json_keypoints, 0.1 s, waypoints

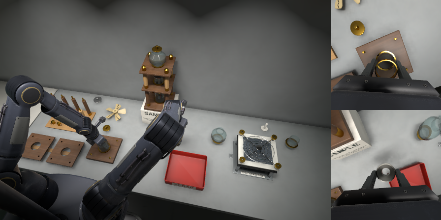R 511 -375 972, 19 -5 -98, -28 -96 0, 55. L 412 22 864, 18 -9 -98, -46 -89 0, 57. Base. Camera -119 -472 1887, 63 15 -77, 21 -98 -2
{"right": {"points": [488.2, -368.9, 1089.8, 521.3, -339.4, 972.2, 500.4, -411.1, 972.0]}, "left": {"points": [390.1, 32.3, 981.5, 393.9, -12.7, 863.8, 429.1, 56.1, 864.0]}, "base": [0.0, 0.0, 0.000]}

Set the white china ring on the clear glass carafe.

{"right": {"points": [488.1, -368.6, 1089.3, 520.8, -344.4, 971.8, 502.0, -406.5, 971.7]}, "left": {"points": [390.9, 32.4, 981.9, 389.7, -21.3, 864.3, 433.7, 64.3, 864.1]}, "base": [-0.3, 0.5, 0.000]}
